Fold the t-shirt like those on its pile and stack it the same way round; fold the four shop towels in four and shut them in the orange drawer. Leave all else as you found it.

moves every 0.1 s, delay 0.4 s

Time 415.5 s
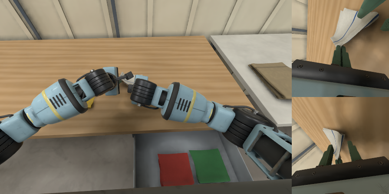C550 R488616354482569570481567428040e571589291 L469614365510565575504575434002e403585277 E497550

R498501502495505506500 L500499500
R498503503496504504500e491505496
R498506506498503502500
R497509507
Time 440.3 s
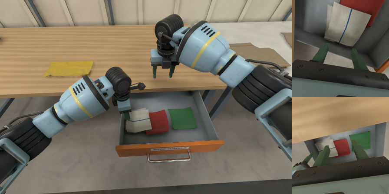C550 R518604362499600508600500506062e570561302 L478635334502600506524505403062e419589281 E497550

L502492501
L500498500500499500500
hold
hold
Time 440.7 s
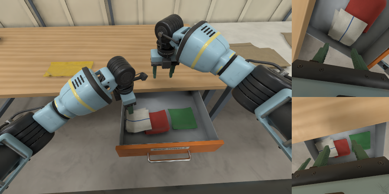C550 R518604362499600508600500506062e570561302 L481624334500600510538509408062e421586284 E497550

L504496500501497500500
R498500500 L509492499502492499500e502494504
R497501500 L514487498503488498500e503489507
R497501500 L516485498504485497500e505488507
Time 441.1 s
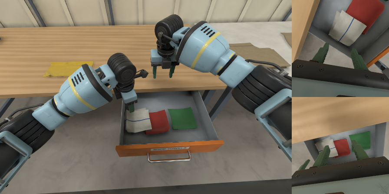C550 R518605362499600508600500506062e570562302 L482622334500600510540509409062e422585285 E497550

R497501500 L518484498504483497500e507488507
R497501500 L517485499504482497500e510491506
R497502500 L517487500504483497500e510492506
R496501500501499500500 L516487500504483497500e510489506
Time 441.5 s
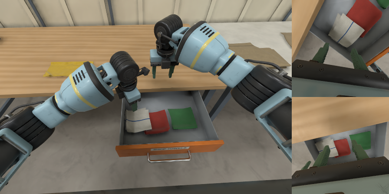C550 R517605362499600508600500506062e570561302 L485618334500599513550511414062e423582286 E497550

R496501499 L515489500504483497500e511492505
R497500499 L515491500504483497500e513496503
R497502500 L514494500504483497500e512496503
R496501500 L514494502504483497500e511492504
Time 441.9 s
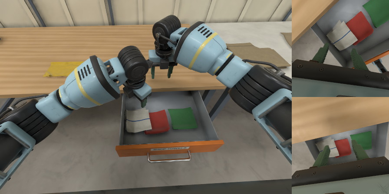C550 R516605362499600508600500506062e568562302 L493612333500598519571513431062e426578289 E497550

R496501500 L514498502503483496500e512495503
R497501500 L515500502503483495500
R497501500 L515500503503483495500
R496502499 L514500504502483495500
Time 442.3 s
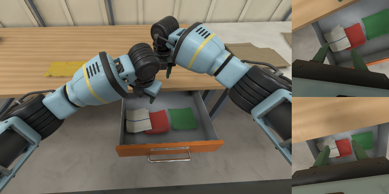C550 R514606362499600509600500507062e568562302 L499608333499597525587513453062e431575291 E497550

R495502500 L513500505502483495500
R495501500 L513500505502484495500
R497500500 L510500504502487496500
R498501500 L507500503502491497500
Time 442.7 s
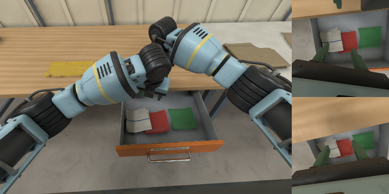C550 R513606362499600509600500506062e566562302 L506607335498596529597508478062e438574292 E497550

L504500502501495499500
hold
hold
hold
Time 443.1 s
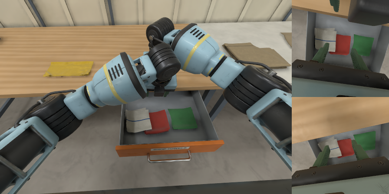C550 R511607362499600508600500507062e565562302 L511607337498595531600502501062e444575291 E497550

hold
B502503500
B503506500
B504508500
R499500500501500499500 B506511500
B507514500
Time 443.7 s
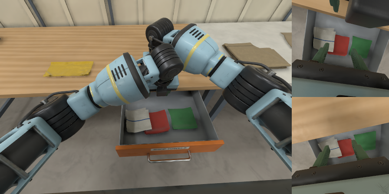C550 R511607362499600508600500506062e564562302 L512607337497595532600501506062e445576291 E497550

R500500500500500500500 B508517500
R499500500 B510519500
B511521500
B512524500
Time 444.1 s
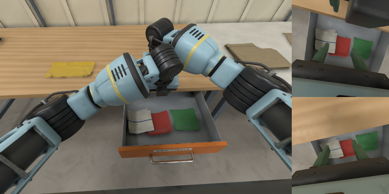C550 R511607362500600509600500506062e564562302 L512607337497595532600501506062e445576291 E497550

B513526501
B515528501
B516530500
B516531500
